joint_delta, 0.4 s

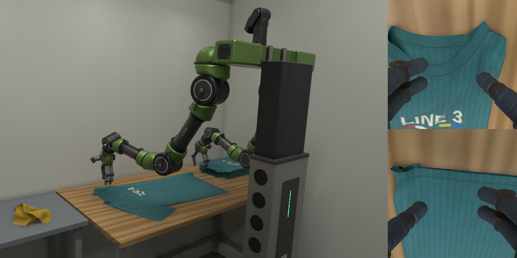R joints 6 12 98 9 -66 168, 613 -258 900, 6 1 -100, -99 -10 -6, 55, tips 0 -37 145, 12 35 147, -12 35 146. L joints 16 24 79 20 -64 152, 678 349 899, 7 -1 -100, 98 -18 7, 53, tips 0 36 146, 12 -35 146, -12 -35 146. Torso joints 660. Base. Camera -807 1124 1449, 72 -67 -16, -67 -74 5

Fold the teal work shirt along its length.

R501411617491455509501t500500500i500500500m500501500 L521421625498429502501t500500499i500500500m500500500
